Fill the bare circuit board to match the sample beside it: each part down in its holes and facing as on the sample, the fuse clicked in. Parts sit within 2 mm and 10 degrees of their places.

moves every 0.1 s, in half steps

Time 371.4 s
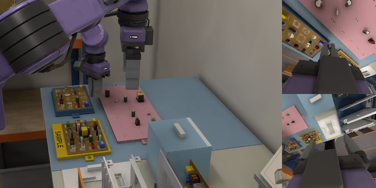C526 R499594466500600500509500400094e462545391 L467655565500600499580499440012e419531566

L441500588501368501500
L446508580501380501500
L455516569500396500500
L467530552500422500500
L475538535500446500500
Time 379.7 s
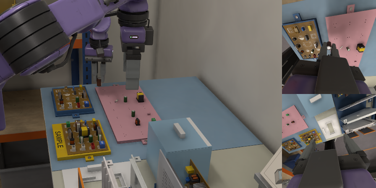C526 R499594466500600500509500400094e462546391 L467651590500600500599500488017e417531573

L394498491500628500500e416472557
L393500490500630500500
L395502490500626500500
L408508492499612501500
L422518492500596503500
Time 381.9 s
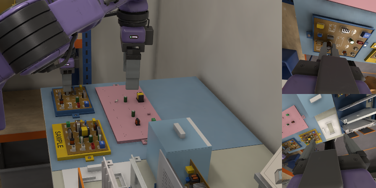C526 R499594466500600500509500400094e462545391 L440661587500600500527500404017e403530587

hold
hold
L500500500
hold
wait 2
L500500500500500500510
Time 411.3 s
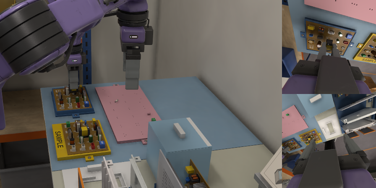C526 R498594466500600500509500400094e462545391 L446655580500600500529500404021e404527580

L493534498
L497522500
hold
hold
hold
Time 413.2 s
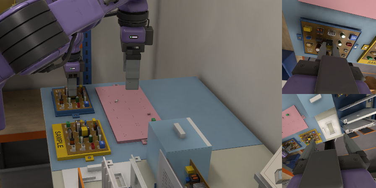C526 R499594466500600500509500400094e462545391 L445661580500600500526500404021e410530580

hold
L500500500500500500510
L500500500500500500504
hold
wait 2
L500498500
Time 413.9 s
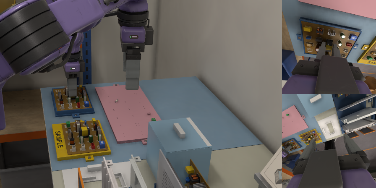C526 R499594466500600500509500400094e462545391 L445661580500600500527500404025e410530580

L500494500
L499486501
L499478499
L501476499
L507478496500504500500
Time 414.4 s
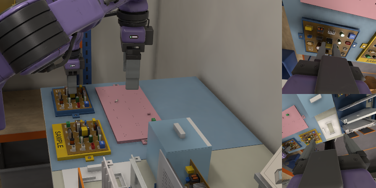C526 R499594466500600500509500400094e462545391 L446658580500600500526500404025e407528580

L528484486500518500500
L557492473500534500503
L594496453500558500500
L627500438500578500500
L651500426500592500500
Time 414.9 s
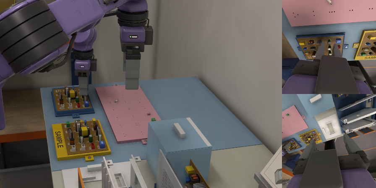C526 R499594466500600500509500400094e462545391 L460657573500600500496500400028e411531580

L662500420500598500500
L667498416500602500500
L667498416499602499500
L668498415499604499500
L667500416499602499500
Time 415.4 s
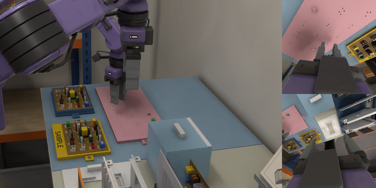C526 R499594466500600500509500400094e462545391 L491656558499600500435500424028e428547579

L661506419499600499500
L652512424499594499500
L623522437499576499500
L591530453500558497500
L556532471500536497500
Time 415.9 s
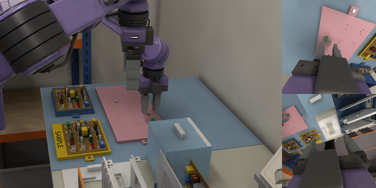C526 R499594466500600500509500400094e462545391 L516660545499600500405499468028e443569568

L530528485
hold
L504510499
hold
hold
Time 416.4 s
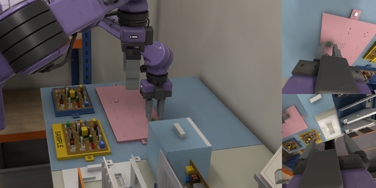C526 R499594466500600500509500400094e462545391 L519663544500600500404500473028e445574565

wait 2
L500510500
L500518500
L500524500
L500522500
hold
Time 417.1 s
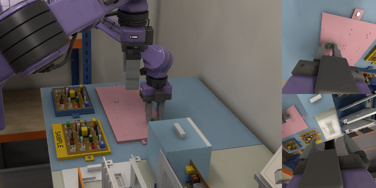C526 R499594466500600500509500400094e462545391 L519665544500600500404500473028e445576564

L500508500500500500479
hold
hold
hold
L500498500
L500488500
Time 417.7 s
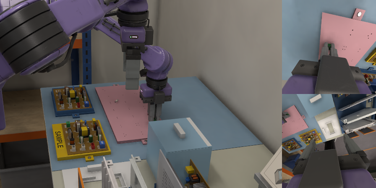C526 R499594466500600500509500400094e462545391 L519666544500600500404500473010e445577564

L499476501500498500500e493486513
L493456504500492500500
L483442508500484500500
L466440519500466500500
L446448530500448500500
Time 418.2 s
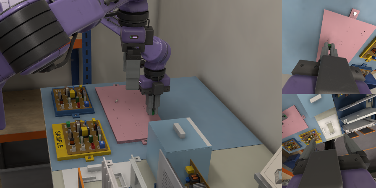C526 R499594466500600500509500400094e462545391 L516658546500600501407501464010e443570568

L423466544500422500500
L402480557499402501500
L384492565499384501500
L373498573499372501500e432402533
L366500574499366501500
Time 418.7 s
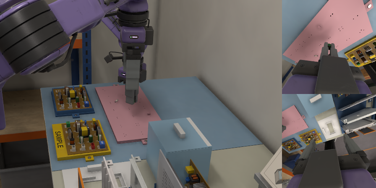C526 R499594466500600500509500400094e462545391 L497655556501600500450501414010e433551575

L363500577499362501500
L363500577500362503500
L363500577500360503500
L364500579500360503500
L364500579499360501500
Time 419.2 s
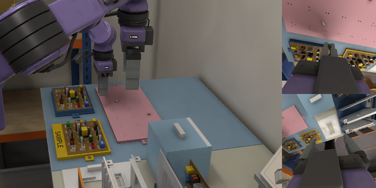C526 R499594466500600500509500400094e462546391 L472655571500600500537500407010e420535575

L364500579500362500500
L366498577500362500500
L366498577501362501500e448460489
L369498574501366501500
L379500568501376501500
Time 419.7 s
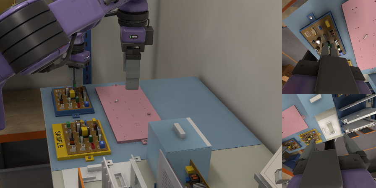C526 R499594466500600500509500400094e462545391 L446654585500600500596499471010e409526572

L392502561501390501500
L412508550501410501500
L432518539501430501500
L456530526500454500500
L474540514500474500500
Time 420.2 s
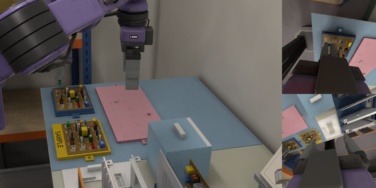C526 R499594466500600500509500400094e462545391 L432657593500600500597500523010e405524574

L489540508500488500500
L496536504
hold
hold
hold
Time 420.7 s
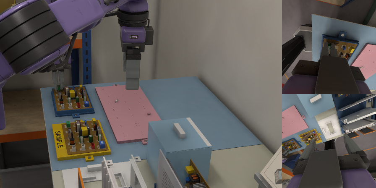C526 R499594466500600500509500400094e462545391 L431663594500600500596500527010e409528577

hold
L499502499
L499504499
L499506499
L500508500
L500510500
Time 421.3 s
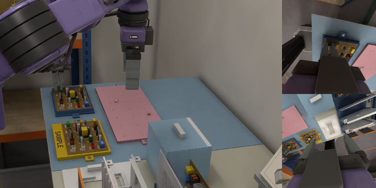C526 R499594466500600500509500400094e462545391 L430664594500600500596500527010e410529578

L500510500
hold
hold
hold
L500502500500500500510
L500502500500500500503
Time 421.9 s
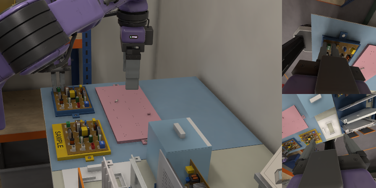C526 R499594466500600500509500400094e462545391 L430665594500600500596500526020e410529578

hold
L500492500
L500482500
L501468499500502500500
L506460497500506500500
